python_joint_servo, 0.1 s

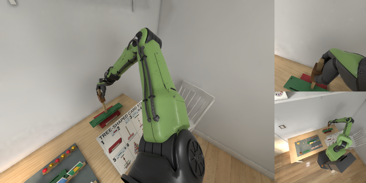R joints -44 132 91 7 156, 585 -391 271, 7 32 -94, 97 -25 -1, 31, tips 15 23 124, 24 68 125, 6 69 125, -10 43 56. Torso joints 733. Base. Head -60 39. Camera 93 -75 719, 39 -68 -63, -87 -50 0
arm.servo_j([-0.774, 2.305, 1.583, 0.130, 2.716])
arm.gripper.move(0.031)
arm.move_thumb(0.015, 0.023, 0.124)
arm.move_index(0.024, 0.068, 0.125)
arm.move_middle(0.006, 0.069, 0.125)
arm.move_ring(-0.010, 0.043, 0.056)
torso.move(0.733)
base.move(0.000, 0.000, 0.000)
head.move(-1.053, 0.677)

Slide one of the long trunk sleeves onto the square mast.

arm.servo_j([-0.766, 2.302, 1.579, 0.142, 2.714])
arm.gripper.move(0.016)
arm.move_thumb(0.018, 0.043, 0.119)
arm.move_index(0.022, 0.057, 0.123)
arm.move_middle(0.006, 0.060, 0.122)
torso.move(0.705)
head.move(-1.051, 0.677)
